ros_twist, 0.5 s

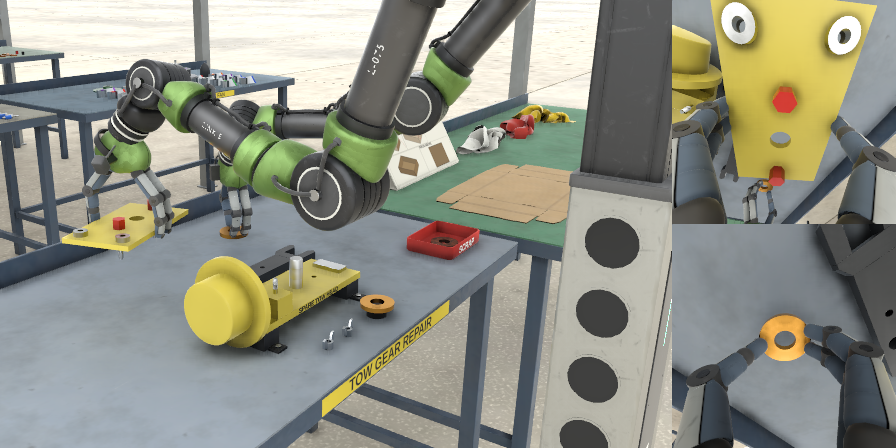R 684 -112 63, 0 0 -100, -86 51 0, 40, tips 0 -27 143, 12 30 146, -12 30 146. L 607 234 178, 0 0 -100, 95 31 0, 104, tips 0 59 145, 12 -62 147, -12 -62 147. Base. Camera -292 1001 565, 52 -79 -32, -84 -55 2

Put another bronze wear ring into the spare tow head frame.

right_twist: {linear: {x: -0.120, y: 0.064, z: 0.102}, angular: {x: 0.00, y: 0.00, z: 0.00}}
right_gripper: {position: 0.025}
right_thumb: {thumb_x: 0.000, thumb_y: 0.000, thumb_z: 0.000}
right_index: {index_x: 0.000, index_y: 0.000, index_z: 0.000}
right_middle: {middle_x: 0.000, middle_y: 0.000, middle_z: 0.000}
left_twist: {linear: {x: 0.000, y: 0.000, z: 0.000}, angular: {x: 0.00, y: 0.00, z: 0.00}}
left_gripper: {position: 0.090}
left_thumb: {thumb_x: 0.000, thumb_y: 0.000, thumb_z: 0.000}
left_index: {index_x: 0.000, index_y: 0.000, index_z: 0.000}
left_middle: {middle_x: 0.000, middle_y: 0.000, middle_z: 0.000}
cmd_vel: {linear: {x: 0.000, y: 0.000}, angular: {z: 0.000}}
